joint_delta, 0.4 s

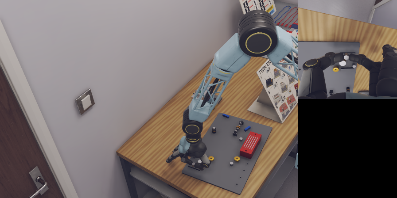R joints -36 43 -2 113 -1 21 25, 574 345 56, 7 1 -100, 98 17 7, 11, tips 0 -21 158, 30 109 169, 0 13 160, -30 108 170. Torso joints 556. Camera -174 1180 1424, 58 -50 -65, -73 -66 -14

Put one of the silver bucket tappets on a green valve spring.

R630439542500503556399489t500503499i500497501m500496498r500498501
